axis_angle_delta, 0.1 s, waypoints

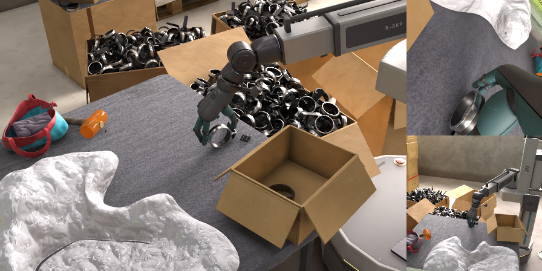R 341 594 672, 5 -19 -98, 19 97 -17, 84, tips 15 -2 122, 24 97 121, 6 97 123, -8 32 78, -18 32 70. Camera -581 1331 1521, 65 -48 -59, -62 -78 -4

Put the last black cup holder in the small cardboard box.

position: 0.0 -0.1 -0.8; rotation: 0.34 -0.17 0.93 0.9; gripper: 8.4; thumb: -0.1 0.0 0.0; index: 0.0 0.0 0.0; middle: 0.0 -0.1 0.0; ring: 0.0 0.0 0.0; little: 0.0 0.0 0.0
